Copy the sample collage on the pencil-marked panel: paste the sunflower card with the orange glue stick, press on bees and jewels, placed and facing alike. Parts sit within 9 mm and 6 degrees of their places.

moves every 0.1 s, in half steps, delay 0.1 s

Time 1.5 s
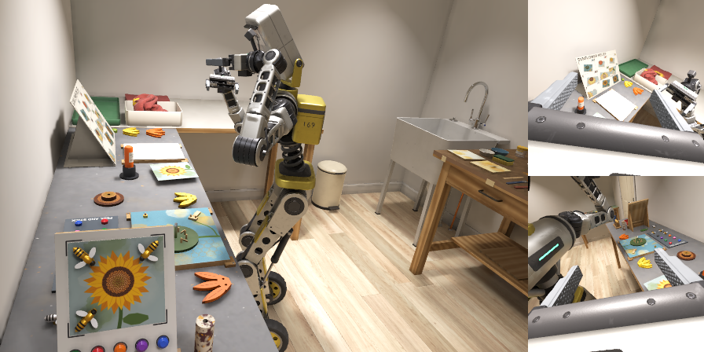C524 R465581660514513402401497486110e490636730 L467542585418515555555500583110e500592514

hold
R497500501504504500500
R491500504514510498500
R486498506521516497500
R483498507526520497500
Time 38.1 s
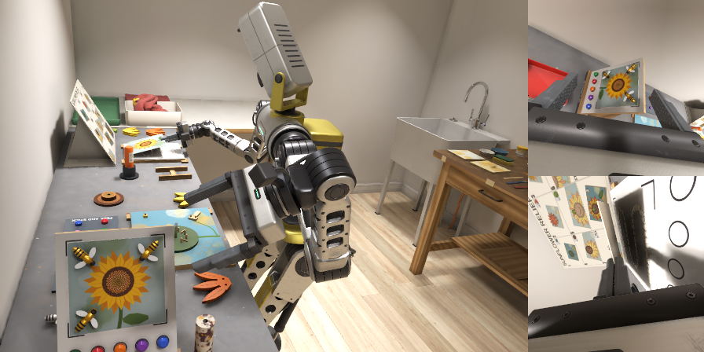C524 R400647665409526467525596509000e507639639 L481576374414551497473459587110e544608413

hold
R500500500
R500502500
R500506500
R500510503500502500536
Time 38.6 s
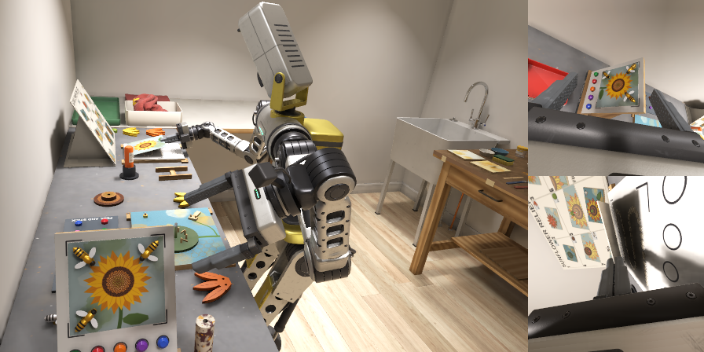C524 R400647665409526467525596509000e506639639 L481576374414551497473459587110e544608413

R500508503
hold
hold
R500500500
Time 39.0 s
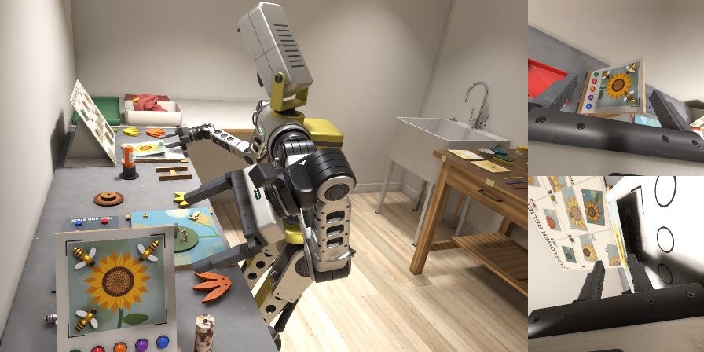C524 R400649666409526468525596509036e506640638 L481576374414551497473459587110e544608413

R500504500503500490500
R500508500508500477500e501484519
R500510500513500469500
R502512499511500468500
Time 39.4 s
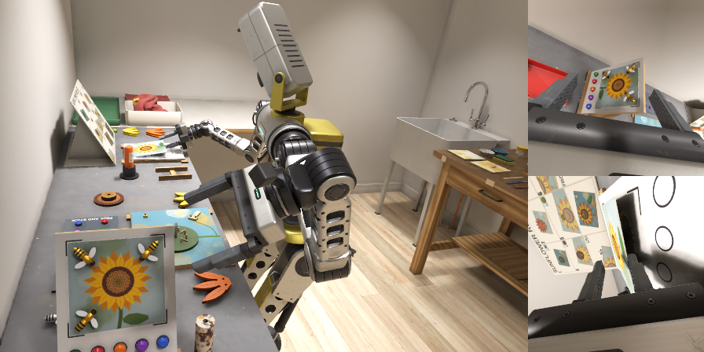C524 R400650666412537469535593512036e507638640 L481576374414551497473459587110e544608413

R508512501510500469500
R516508506509500474500
R523504508508500480500
R526502509506500484500
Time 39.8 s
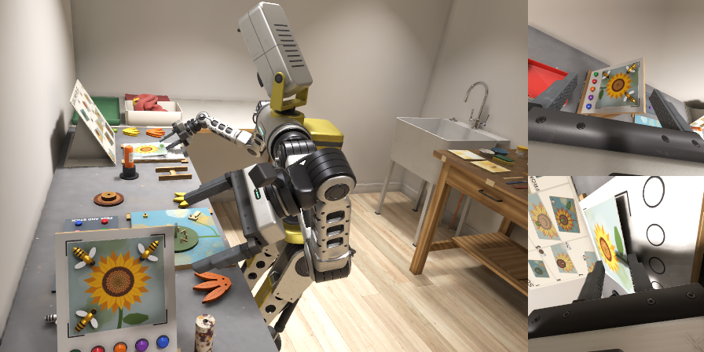C524 R402652666422557473554582519036e508632647 L481576374414551497473459587110e544608413

R519502506
R507496503500498497500
R499476498503498493500
R490456497505500489500
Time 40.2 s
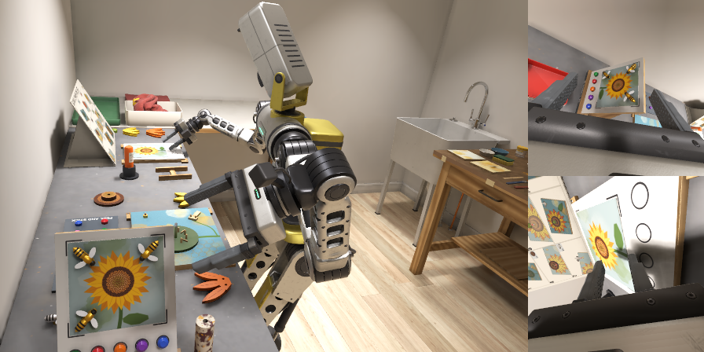C524 R405651668426562474559578521036e510630649 L481576374414551497473459587110e544608413

R465464485503500490500
R439486477501500494464
R427502476
R429512476
